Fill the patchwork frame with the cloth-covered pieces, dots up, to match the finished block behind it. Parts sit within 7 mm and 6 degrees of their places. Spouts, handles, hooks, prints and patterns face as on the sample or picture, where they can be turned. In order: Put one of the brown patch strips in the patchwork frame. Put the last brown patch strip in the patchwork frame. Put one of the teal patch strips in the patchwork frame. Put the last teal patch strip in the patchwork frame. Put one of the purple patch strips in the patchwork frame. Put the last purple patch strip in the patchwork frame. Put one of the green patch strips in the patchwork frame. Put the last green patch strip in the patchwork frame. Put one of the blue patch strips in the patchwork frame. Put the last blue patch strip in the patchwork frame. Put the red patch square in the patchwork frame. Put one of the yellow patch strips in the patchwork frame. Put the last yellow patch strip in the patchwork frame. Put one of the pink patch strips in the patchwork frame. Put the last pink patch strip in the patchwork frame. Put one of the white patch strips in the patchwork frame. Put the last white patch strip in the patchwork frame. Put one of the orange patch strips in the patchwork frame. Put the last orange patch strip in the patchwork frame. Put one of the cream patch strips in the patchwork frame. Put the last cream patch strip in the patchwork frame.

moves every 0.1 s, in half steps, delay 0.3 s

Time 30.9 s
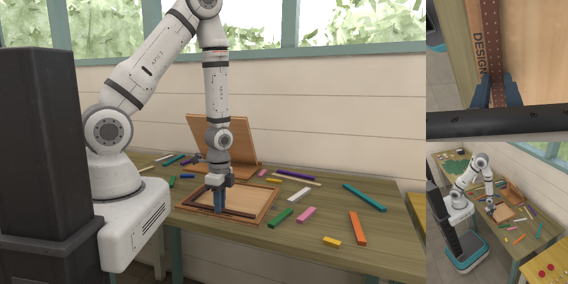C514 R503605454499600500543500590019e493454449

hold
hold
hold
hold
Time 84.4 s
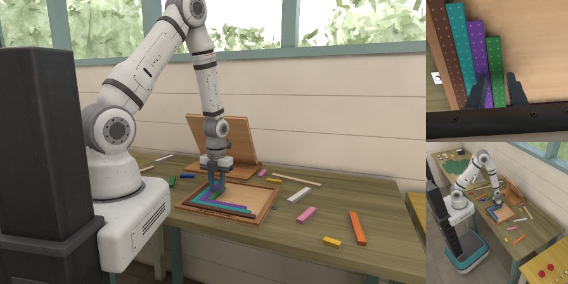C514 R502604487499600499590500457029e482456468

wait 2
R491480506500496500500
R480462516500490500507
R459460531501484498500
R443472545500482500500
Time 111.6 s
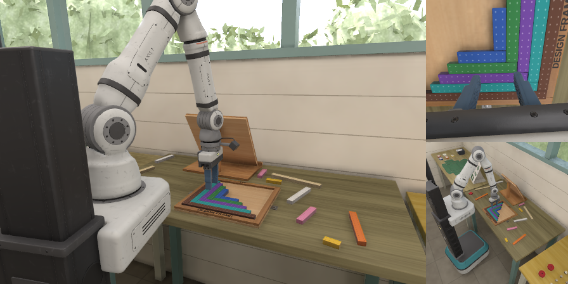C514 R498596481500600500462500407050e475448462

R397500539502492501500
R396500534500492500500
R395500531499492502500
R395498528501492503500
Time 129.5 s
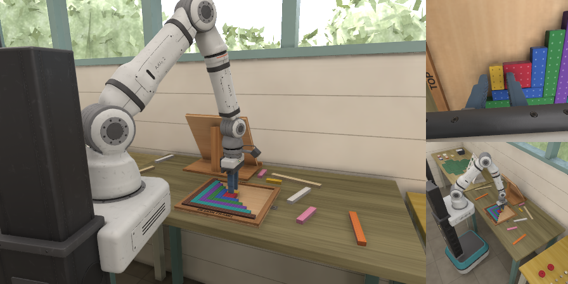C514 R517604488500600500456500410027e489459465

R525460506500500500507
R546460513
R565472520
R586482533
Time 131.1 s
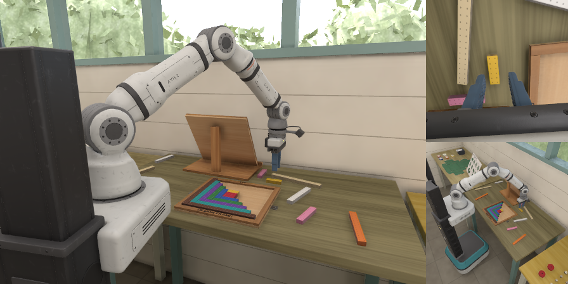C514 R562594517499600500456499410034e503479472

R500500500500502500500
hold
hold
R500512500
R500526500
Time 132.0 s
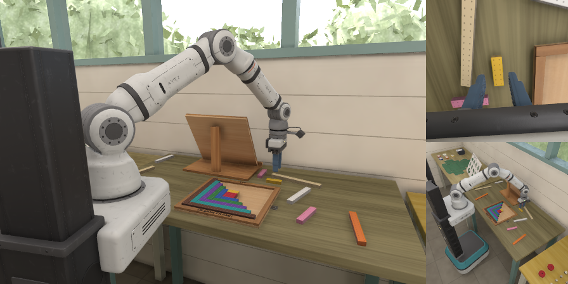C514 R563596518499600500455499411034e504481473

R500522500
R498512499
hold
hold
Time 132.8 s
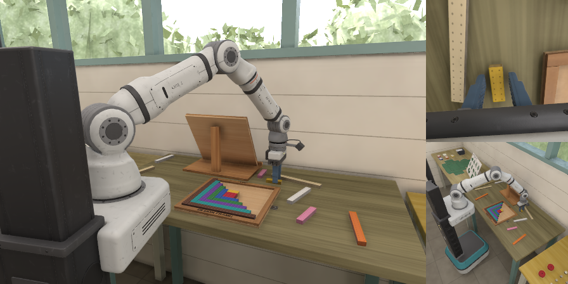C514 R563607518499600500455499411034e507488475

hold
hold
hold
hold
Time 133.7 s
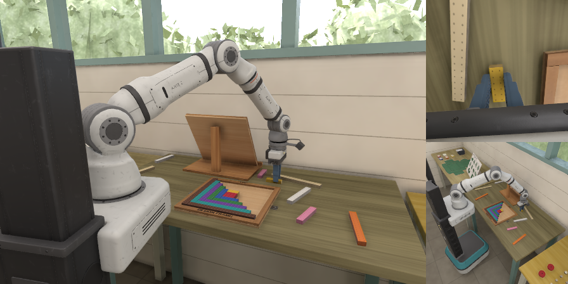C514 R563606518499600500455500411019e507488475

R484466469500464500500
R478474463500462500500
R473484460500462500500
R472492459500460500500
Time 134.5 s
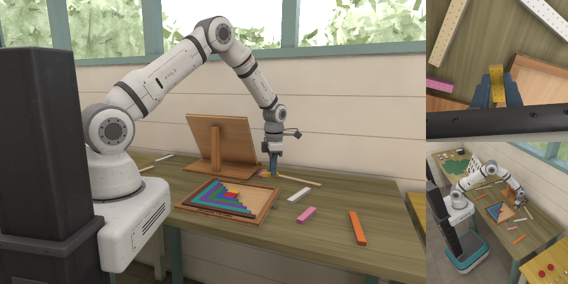C514 R557595508500600500494500400019e501473468

R466500464500460500500
R463500465500460500500
R462500467500462500500
R460500470499462502500
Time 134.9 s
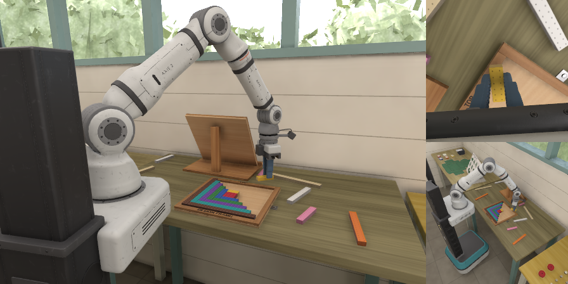C514 R549595499499600500526500403019e499467464

R460498470500460500500
R457500471500460500500
R456500472500462500500
R457502475499462502500
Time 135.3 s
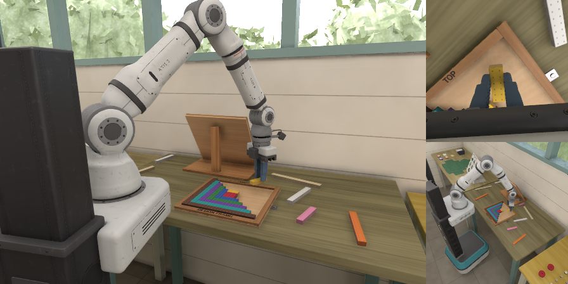C514 R541595492499600500552500415019e496462461

R456504477499460502500
R458506481500460500500
R465506485500462500500
R474506488500468500500
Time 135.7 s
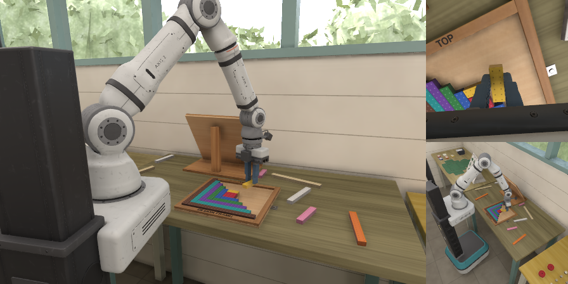C514 R532595486499600500574500433019e492458459

R484506492500476500500
R492504497500488500500
hold
hold
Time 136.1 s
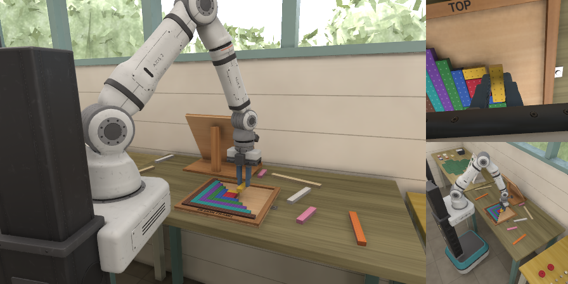C514 R526597483500600500588500452019e490456458

R500498500500500500500
R500500500
R500510500
R502520501
R502524501
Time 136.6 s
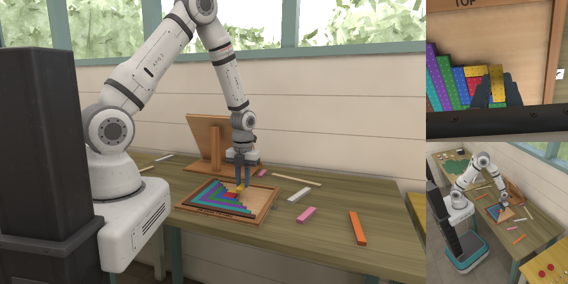C514 R525597483500600500590500457019e490456459

R500522500
R498518499
R497514498
R492508497
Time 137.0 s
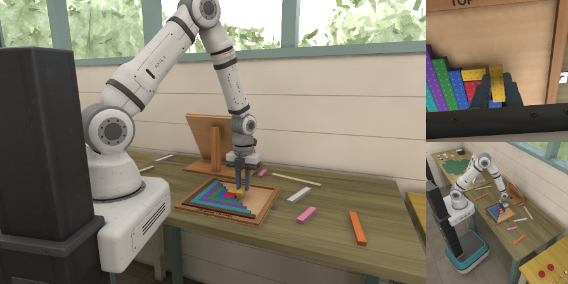C514 R525601483500600500590500457019e492458460

R489504495
R486500496
R490500496
hold
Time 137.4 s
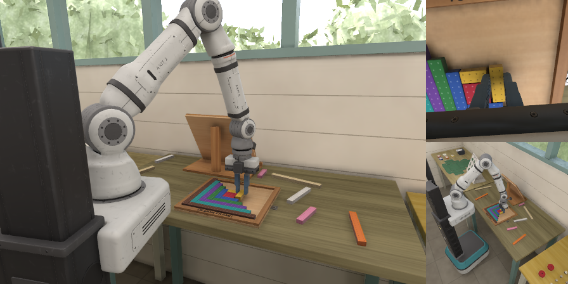C514 R524604483500600500590500457019e493460461

R502500501500500500510
R503498502500500500508
hold
hold
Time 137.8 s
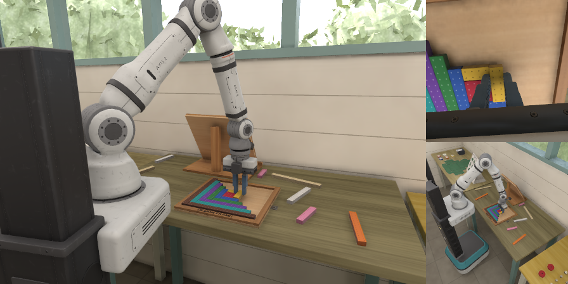C514 R522604482500600500590500457019e492459461

hold
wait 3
R504480505502492501500
R510462511501482503540
R521460520501472503540
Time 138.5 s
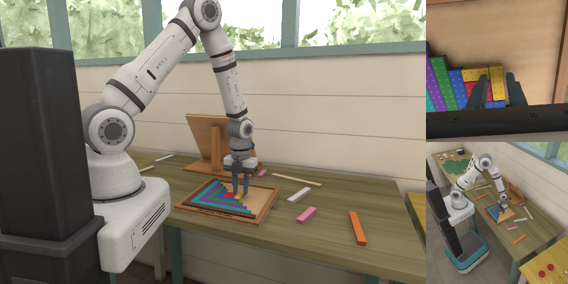C514 R523604483500600500590500457027e492459461

R529472530501464503540
R537482542502462501540
R540488549503462502540
R541494552503462502540
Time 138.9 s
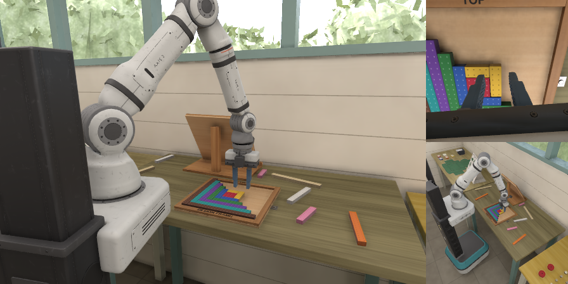C514 R525598485499600500594501467040e490457460

R540500553503462502500
R537500554503462502500
R534500555503462502500
R534500555503462502500
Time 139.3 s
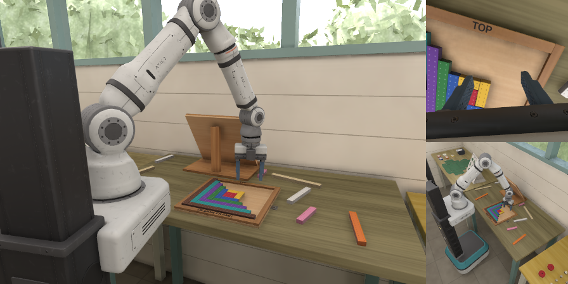C514 R533595494497600501600503495076e492460462

R533500556504462500500
R530500557504462500500
R529498559504462500500
R527494559504462500500
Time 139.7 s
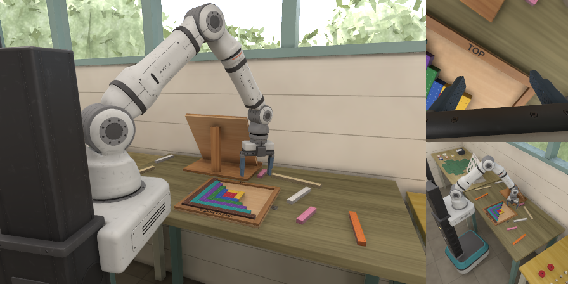C514 R540595506494600502597505522098e496466467

R527490559504462500500
R524488560504462500500
R523486562504462500500
R520486562506462502500
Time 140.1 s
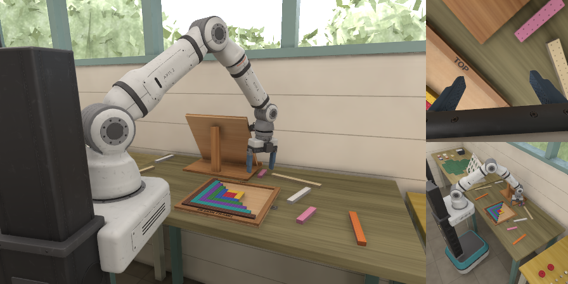C514 R546595518493600503587505548098e498473472

R518486561506462502500
R516488557506462502500
R511490550504464500500
R506494535504470500500
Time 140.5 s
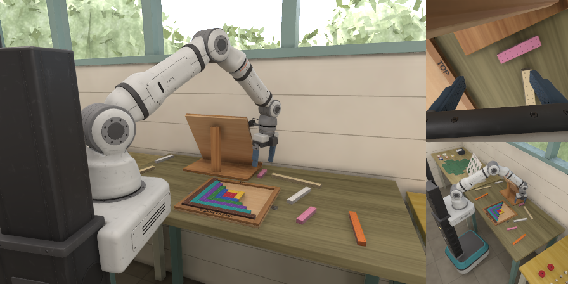C514 R551592531491599504571504571098e500480478

R503496521504476500500
R502496508
R501498503
hold
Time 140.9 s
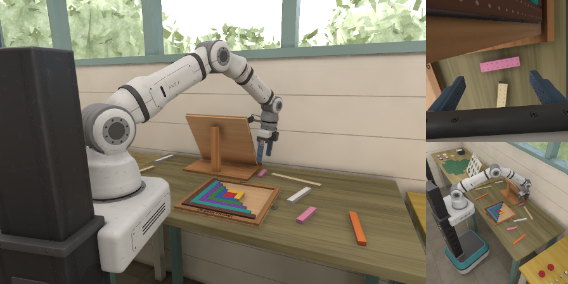C514 R554590541489599504550502586098e501488482

hold
R501518498500498500500
R501538498
R502560497500498500500
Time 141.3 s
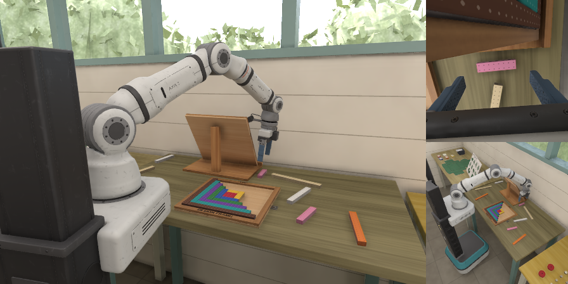C514 R554590542488599505545501589098e501488483

R501568498
R499560497
R498542499
R500522500
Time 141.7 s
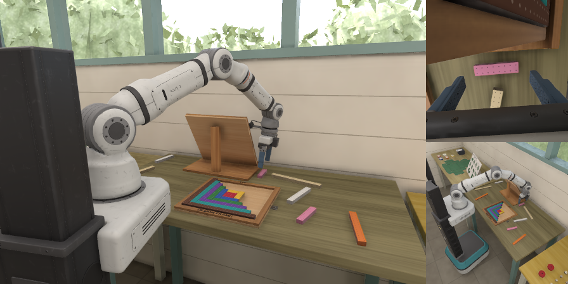C514 R554599542488599505544501590098e502492484

R500510500
R500504500
hold
R501500498500498500460
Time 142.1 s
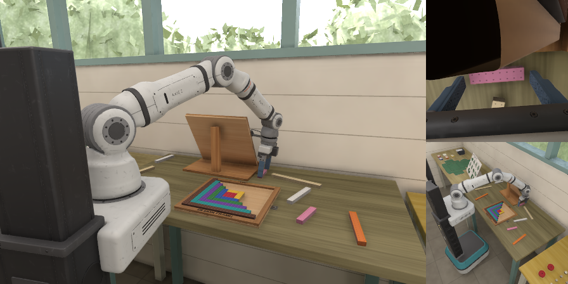C514 R554607542488599505544501590098e504498485

R501500498500498500460
R500500500500500500460
R500500500500500500460
R500500500501500498460
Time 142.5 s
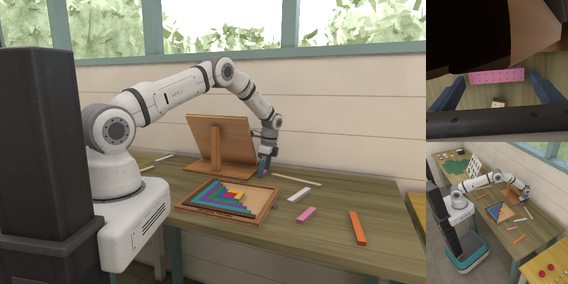C514 R554607542488599505544501590098e504499485

R500500500500500500490
R500500500500500500490
R500500500500500500490
hold
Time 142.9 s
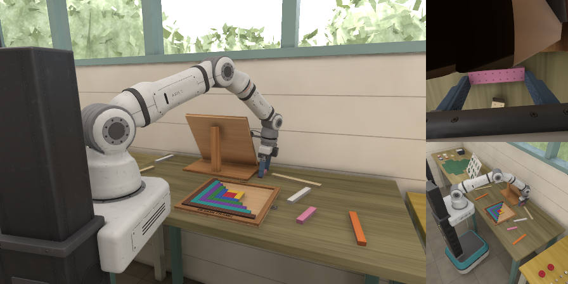C514 R554607542488599505543500590082e504498485

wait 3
R500488500
R500476500500502500500
R499464494500510500500
R497460486498518499500
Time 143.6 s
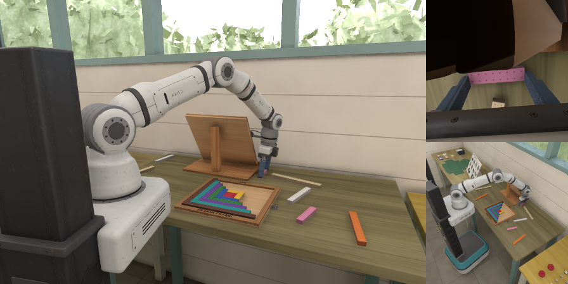C514 R554607542488599505543501590082e504499485

R493460474498528499500
R487466464498534499500
R484474454498538499500
R481482448497538498500
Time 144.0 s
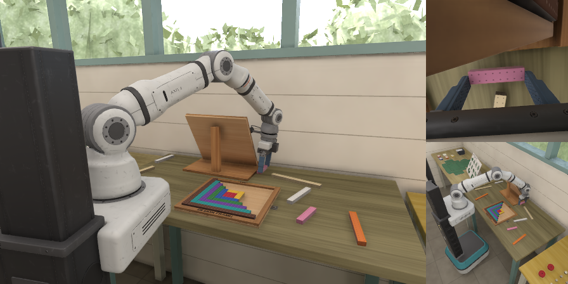C514 R554602541489599506548500588082e503493484

R477492446497538498500
R475498446498538499500
R474500448498538499500
R474498448498538499500
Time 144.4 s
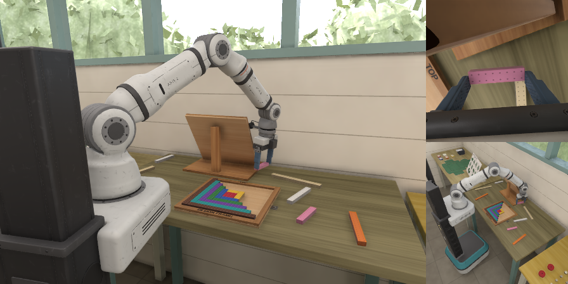C514 R551596532492599507570501571082e500481478

R473498450500538500500
R472500451500540500500
R468500454500540500500
R465500454500538500500
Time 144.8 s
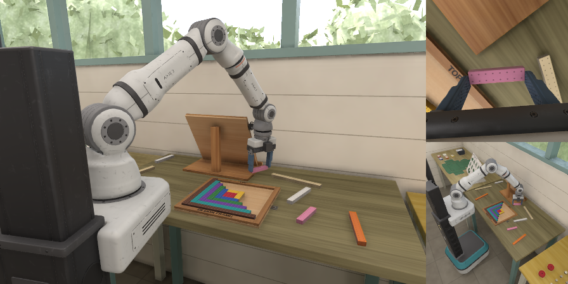C514 R545595521495600507587500549082e497472473

R465500454500538500500
R465500454500538500500
R463498458500538500500
R460500458502538501500
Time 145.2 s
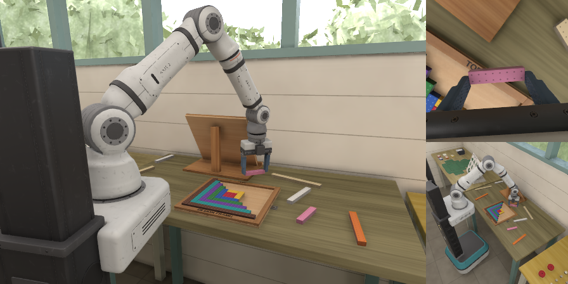C514 R539595511498600509597500522082e494465468

R459502460502538501500
R458504462502538501500
R459506467502538501500
R465506473503538499500
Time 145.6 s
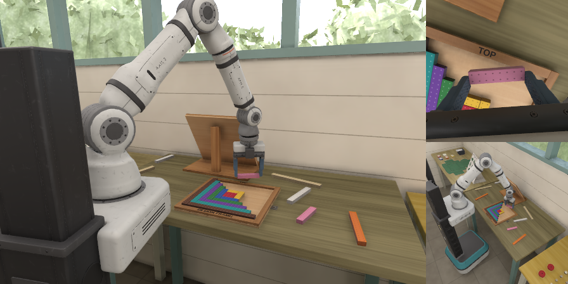C514 R531595502501600510600500495082e490459464

R475506480503532499500
R484506488502524501500
hold
R498500499500504500500
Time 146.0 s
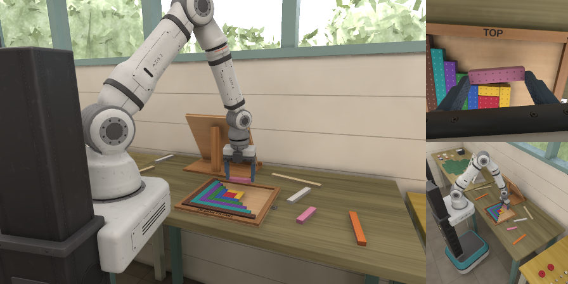C514 R524596495503599511596500470082e487456462

hold
hold
R499510497
R497520493
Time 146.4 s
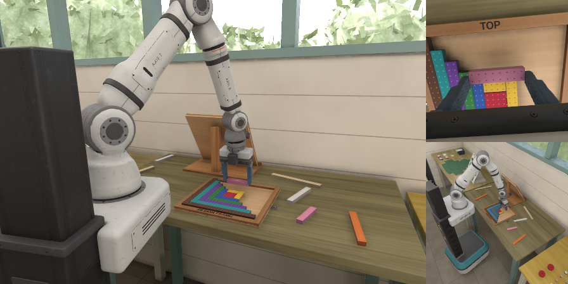C514 R521597493505599511590501457082e486455461

R497526493
R499524497
R498518499
R496512500
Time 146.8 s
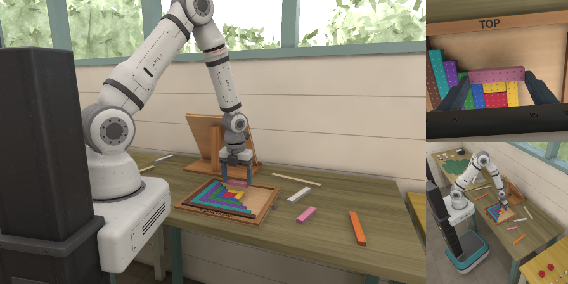C514 R521599492505599511590500457082e487456462

R490506496
R489502495
R489500495
R490500496
